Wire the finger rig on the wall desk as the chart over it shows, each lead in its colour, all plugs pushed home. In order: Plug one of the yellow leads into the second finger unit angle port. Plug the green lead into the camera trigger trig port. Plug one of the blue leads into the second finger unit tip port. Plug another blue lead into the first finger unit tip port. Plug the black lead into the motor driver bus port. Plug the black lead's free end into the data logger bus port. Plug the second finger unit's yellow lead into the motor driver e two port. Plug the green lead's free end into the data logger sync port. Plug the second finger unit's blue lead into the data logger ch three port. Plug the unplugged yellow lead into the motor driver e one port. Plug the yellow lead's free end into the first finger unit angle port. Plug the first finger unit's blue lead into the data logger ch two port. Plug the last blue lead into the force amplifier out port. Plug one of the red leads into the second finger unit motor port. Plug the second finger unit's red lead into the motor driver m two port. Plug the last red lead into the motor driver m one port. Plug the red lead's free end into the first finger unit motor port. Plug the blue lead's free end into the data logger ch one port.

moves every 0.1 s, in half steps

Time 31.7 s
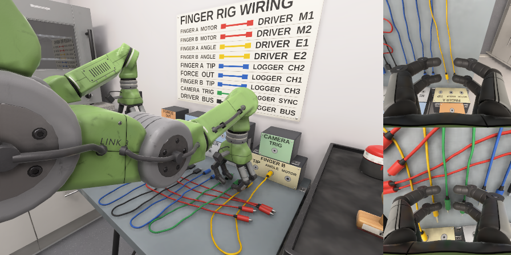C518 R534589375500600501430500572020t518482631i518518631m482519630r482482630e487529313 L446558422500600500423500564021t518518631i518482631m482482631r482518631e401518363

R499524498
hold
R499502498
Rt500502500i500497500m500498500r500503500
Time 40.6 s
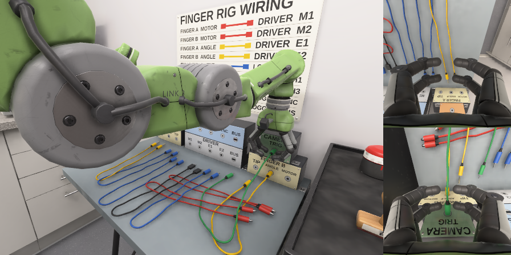C518 R561565377500600500424500565020t518482631i518518631m482519631r482482630e506511323 L446558422500600500423500564021t518518631i518482631m482482631r482518631e401518363

R495480494
R489464493
R471460506500502500500
R451472526500504500500
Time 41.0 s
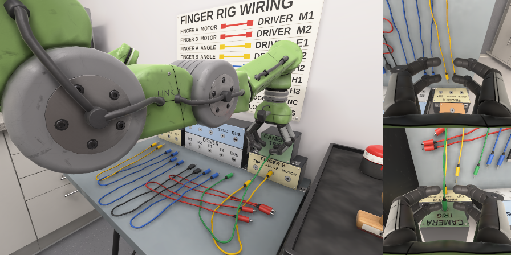C518 R557559378500600501424500565020t518482631i518518631m482519631r482482630e505509323 L446558422500600500423500564021t518518631i518482631m482482631r482518631e401518363

R431484551500506500500
R416500568498506501500
R412514575500508500500
R413532571500508500500
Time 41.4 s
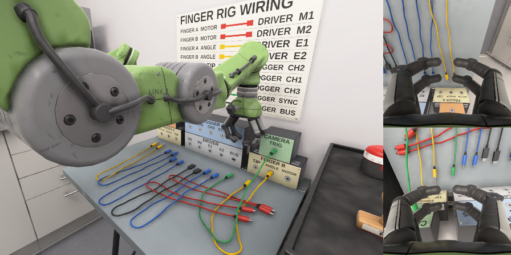C518 R541560392500600500428500569020t518482631i518518631m482519631r482482630e498510329 L446558422500600500423500564021t518518631i518482631m482482631r482518631e401518363

R426558561500506500500
R438580550500506500500
R448590541
R456586535503504500500
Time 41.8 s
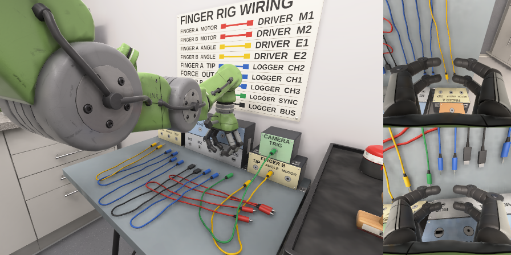C518 R528576402500600499430501572020t518482631i518518631m482519631r482482630e492516334 L446558422500600500423500564021t518518631i518482631m482482631r482518631e401518363

R473572521
R488556508
R497530500
hold
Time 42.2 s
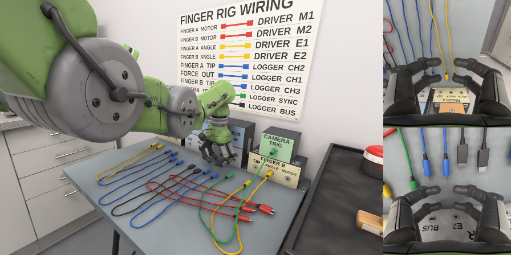C518 R526586405500600499431500572020t518482631i518518631m482519631r482482630e491520336 L446558422500600500423500564021t518518631i518482631m482482631r482518631e401518363

hold
hold
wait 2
R502498496
hold
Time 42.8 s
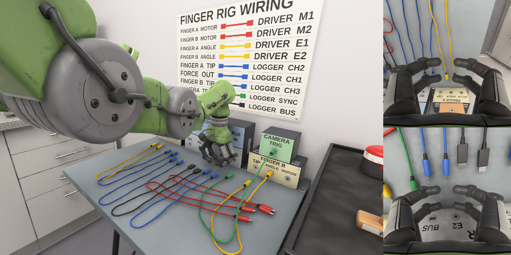C518 R526586404500600500431500572020t518482631i518518631m482519631r482482630e490520335 L446558422500600500423500564021t518518631i518482631m482482631r482518631e401518363

R500498497
hold
hold
R499510498
R499522498
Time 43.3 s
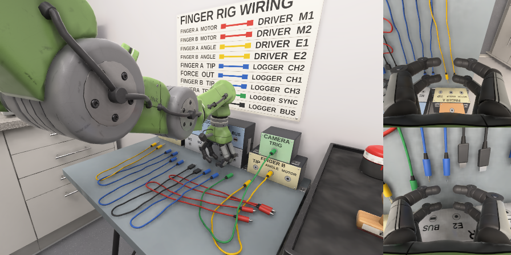C518 R526586404500600500431500572020t518482631i518518631m482519631r482482630e491520336 L446558422501600500423500564021t518518631i518482631m482482631r482518631e401518363

R499530498
R499526498
R494516492
R487504485
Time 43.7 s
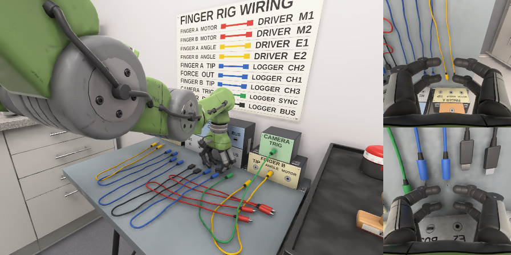C518 R526592404500600500431500572020t518482631i518518631m482519631r482482630e490522336 L446558422500600500423500564021t518518631i518482631m482482631r482518631e401518363

R480500480m500499500
R479500478
R480500480
R483500483
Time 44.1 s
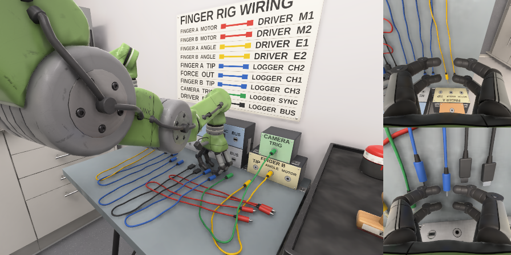C518 R522592401500600500431500572020t518482630i518518631m482518631r482482630e487526331 L446558422501600500423500564021t518518631i518482631m482482631r482518631e401518363

R490500488
hold
hold
Rt500503500i500497500m500497500r500503500
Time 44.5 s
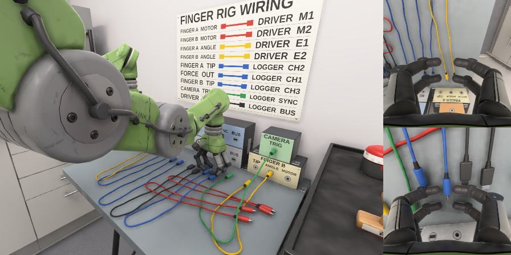C518 R521592399500600500431500572020t518482630i518518630m482518631r482482630e487527330 L446558422500600500423500564021t518518631i518482631m482482631r482518631e401518363

Rt500505500i500495500m500495500r500505500
hold
Rt500504500i500495500m500495500r500505500
Rt500503500i500495500m500495500r500505500
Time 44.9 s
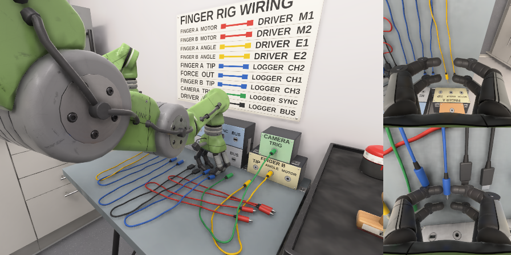C518 R521592399500600500431500572011t518487631i518513631m482513630r482487630e487527330 L446558422501600500423500564021t518518631i518482631m482482631r482518631e401518363

Rt500498500i500501500m500495500r500505500
Ri500501500m500495500r500505500
Rm500495500r500505500
Rm500495500r500505500
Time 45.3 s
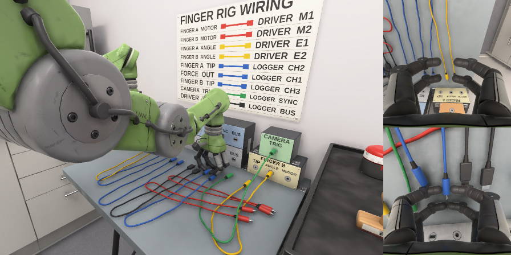C518 R521592399500600500431500572012t518485630i518513631m482507631r482492631e487527330 L446558422500600500423500564021t518518631i518482631m482482631r482518631e401518363

Rt500508496i500489494m500491494r500509494
Rt500515492i500479487m500482486r500518486
Rt500519488i500474481m500476479r500524479
hold
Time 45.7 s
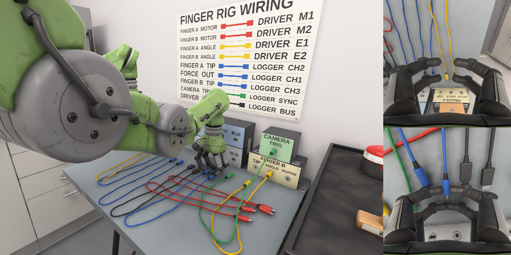C518 R521592399500600500431500572006t518488629i518510629m482506630r482494630e487527330 L446558422500600500423500564021t518518631i518482631m482482631r482518631e401518363

Rt500517489i500475482m500476480r500524480
hold
hold
Rt501517489
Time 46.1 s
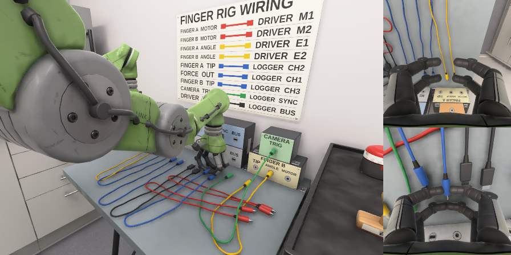C518 R521592399500600500431500572006t517489629i518511629m482506630r482494630e487527330 L446558422501600500423500564021t518518631i518482631m482482631r482518631e401518363

R501498502
R509490513500496500500
R516486525500492500500
R521492534502490499500
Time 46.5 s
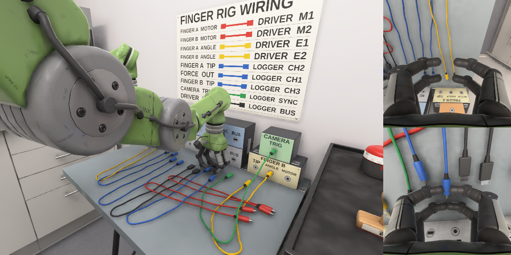C518 R522591402500600500429500571006t519489630i518511629m482506630r482494630e488524333 L446558422501600500423500564021t518518631i518482631m482482631r482518631e401518363

R520504533502492499500t500512492i500481488m500482487r500518487
R513504521501496502500t500504498i500493497m500494497r500506497
R505500506501498502500t500499500i500499500m500501500r500499500
Rt500499500i500501500
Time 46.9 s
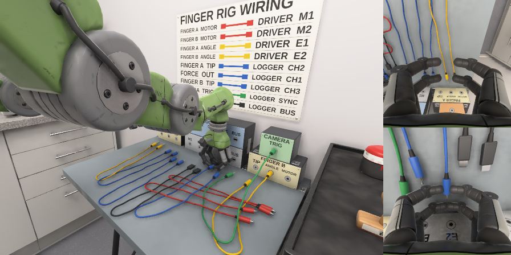C518 R525591407499600500426500568008t519488630i518512630m482506630r482494630e491519338 L446558422500600500423500564021t518518631i518482631m482482631r482518631e401518363

Rt500498499i500501499m500502500r500498500
R499498496t500498499i500502499m500502500r500498500
Rt500494500i500506499m500508500r500492500
Rt500493500i500507500m500510500r500491500
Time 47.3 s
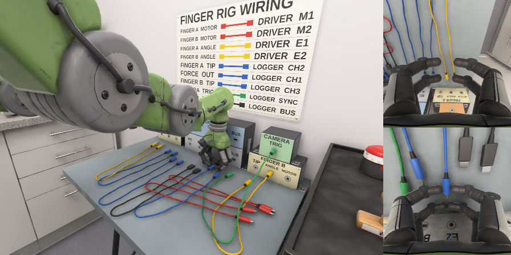C518 R525591407500600500426500568014t519484630i518514630m482509630r482490630e491520338 L446558422501600500423500564021t518518631i518482631m482482631r482518631e401518363

Rt500497501i500504501
Rt500500501i500501501r500495501
hold
hold
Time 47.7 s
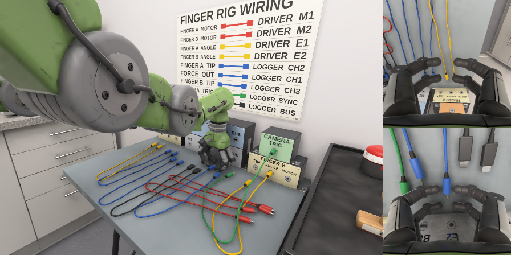C518 R525591407500600500426500568021t519481631i518518630m482517630r482482631e491520338 L446558422501600500423500564021t518518631i518482631m482482631r482518631e401518363

hold
R497496497
R494484492
R487472485
R477472473
